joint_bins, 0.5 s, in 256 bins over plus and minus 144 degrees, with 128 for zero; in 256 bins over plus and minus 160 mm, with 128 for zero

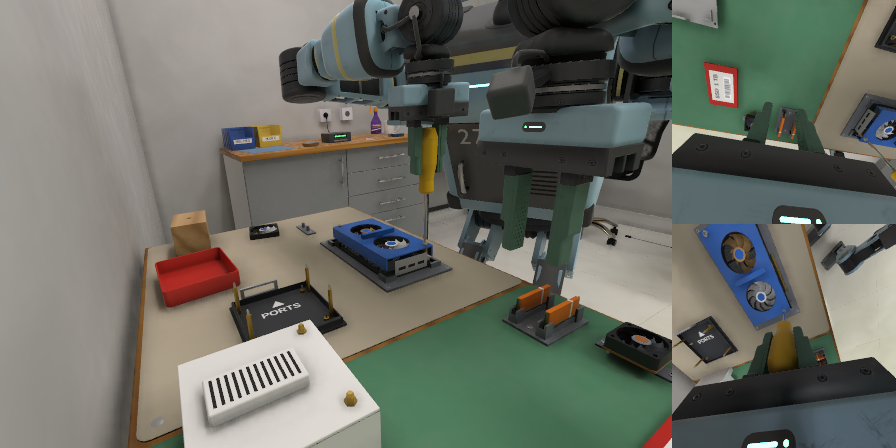R joints 124 17 -82 106 98 -98 -149, 421 -19 183, -1 -1 -100, -86 52 0, 27. L joints 118 32 -83 84 -91 97 -148, 578 176 146, 0 -1 -100, -35 -94 1, 33. Torso joints 386. Base. Camera 912 239 274, -69 -65 -32, -67 74 -6

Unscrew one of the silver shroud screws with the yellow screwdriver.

131 129 125 128 131 131 177 0 129 128 128 128 128 128 128 77 125 128 128 128
